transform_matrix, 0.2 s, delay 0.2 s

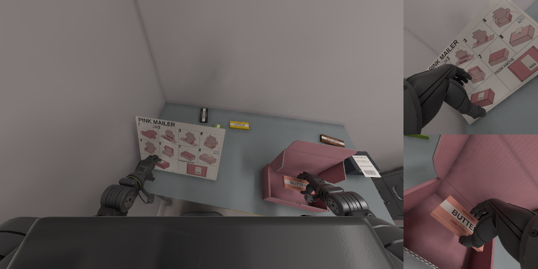R 271 -452 103, 0 -2 -100, 98 -22 0, 49, tips 12 11 104, 18 72 105, 3 73 105, -10 73 102, -23 70 92. L 325 199 163, 27 -6 -96, -94 20 -28, 70, tips 12 2 104, 17 -80 106, 3 -81 106, -11 -81 102, -23 -79 90. Base. Head 0 56. Camera 121 -1 736, 56 0 -83, 0 -100 0
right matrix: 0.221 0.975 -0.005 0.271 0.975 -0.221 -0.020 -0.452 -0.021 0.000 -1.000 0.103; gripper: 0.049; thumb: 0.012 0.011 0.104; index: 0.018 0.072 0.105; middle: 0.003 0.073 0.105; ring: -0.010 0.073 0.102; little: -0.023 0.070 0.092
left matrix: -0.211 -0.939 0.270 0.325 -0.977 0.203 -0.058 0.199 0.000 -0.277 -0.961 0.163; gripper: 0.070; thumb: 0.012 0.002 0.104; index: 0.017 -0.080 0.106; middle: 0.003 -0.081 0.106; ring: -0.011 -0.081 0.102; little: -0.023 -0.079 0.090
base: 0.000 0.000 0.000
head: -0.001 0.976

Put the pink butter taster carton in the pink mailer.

right matrix: 0.222 0.975 -0.005 0.271 0.975 -0.222 -0.020 -0.451 -0.020 0.000 -1.000 0.085; gripper: 0.035; thumb: 0.012 0.034 0.099; index: 0.017 0.061 0.105; middle: 0.004 0.065 0.103; ring: -0.010 0.069 0.102
left matrix: -0.211 -0.939 0.271 0.325 -0.977 0.203 -0.059 0.199 0.001 -0.277 -0.961 0.163; middle: 0.003 -0.082 0.105; little: -0.023 -0.081 0.089
